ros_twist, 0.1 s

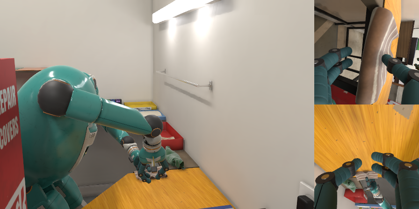R 413 -302 830, 1 44 -90, -99 -12 -7, 16, tips 0 -17 146, 12 16 146, -12 16 146. L 385 59 682, 47 -76 -45, 14 -44 89, 52, tips 0 36 146, 12 -33 147, -12 -33 147. Base. Camera 421 -1309 1276, 1 98 -18, 100 -1 0

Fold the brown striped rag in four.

right_twist: {linear: {x: 0.000, y: 0.000, z: 0.000}, angular: {x: 0.00, y: 0.00, z: 0.00}}
right_gripper: {position: 0.016}
right_thumb: {thumb_x: 0.000, thumb_y: 0.000, thumb_z: 0.000}
right_index: {index_x: 0.000, index_y: 0.000, index_z: 0.000}
right_middle: {middle_x: 0.000, middle_y: 0.000, middle_z: 0.000}
left_twist: {linear: {x: 0.000, y: 0.013, z: -0.004}, angular: {x: 0.00, y: 0.00, z: 0.00}}
left_gripper: {position: 0.048}
left_thumb: {thumb_x: 0.000, thumb_y: 0.000, thumb_z: 0.000}
left_index: {index_x: 0.000, index_y: 0.000, index_z: 0.000}
left_middle: {middle_x: 0.000, middle_y: 0.000, middle_z: 0.000}
cmd_vel: {linear: {x: 0.000, y: 0.000}, angular: {z: 0.00}}
